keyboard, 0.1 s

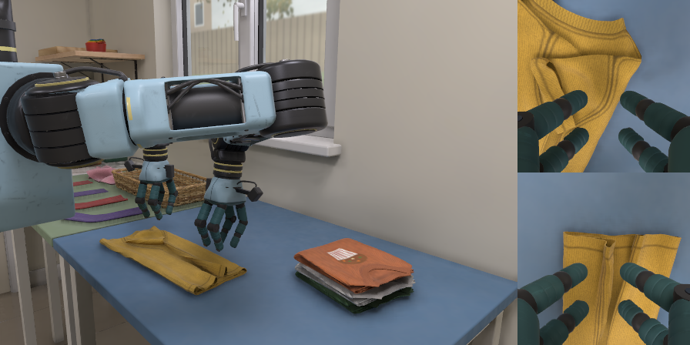R -77 317 817, -10 99 -10, -62 -14 -77, 26, tips 18 -21 131, 19 21 131, -19 21 131, -19 -21 131. L -255 317 1018, 0 100 -1, 36 0 93, 26, tips 18 21 131, 19 -21 131, -19 -21 131, -19 21 131. Base. Camera 392, 0 21 98, 100 -1 0

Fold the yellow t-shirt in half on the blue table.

R> a1 r1 s3 q2 x2 thumb 0 1 0 index 0 -1 0 ring 0 1 -1 L> d3 r2 s1 e1 x2 thumb 0 -1 0 index 0 1 0 ring 0 -1 0
